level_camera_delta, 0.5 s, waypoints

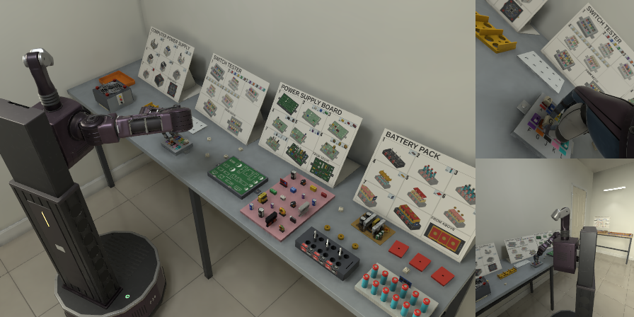R -380 1160 1587, 1 100 1, 73 -2 68, 6, tips 13 25 105, 13 51 105, 5 37 60, -9 34 54, -18 33 48. Base. Camera 1210, -4 64 77, 100 6 0

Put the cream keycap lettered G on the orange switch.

R499509500500500500497t500502500i500499500m500500500r500500500l500500500 B500500500
